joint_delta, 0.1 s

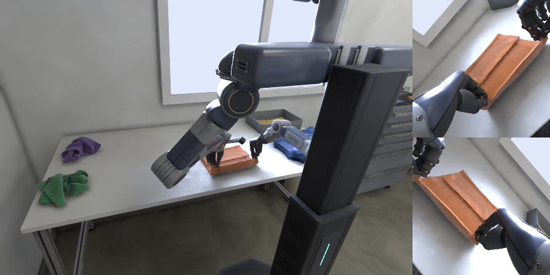R joints 32 -16 -35 109 0 -60 -16, 390 -122 866, -2 -1 -100, 97 26 -2, 0, tips 16 41 124, 22 51 126, 6 48 125, -12 47 122, -28 49 109. L joints 71 37 -122 108 5 -60 47, 391 98 868, -2 1 -100, -96 27 2, 0, tips 14 -36 125, 22 -50 125, 4 -47 125, -12 -47 122, -28 -49 109. Torso joints 692. Base. Camera -445 528 1491, 82 -36 -46, -38 -92 4

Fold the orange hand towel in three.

R501569467489506441549500t505542474i496473485m499490494r500500500 L443500585490554464460500t508453472i496526486m502512493r500500500l500500500
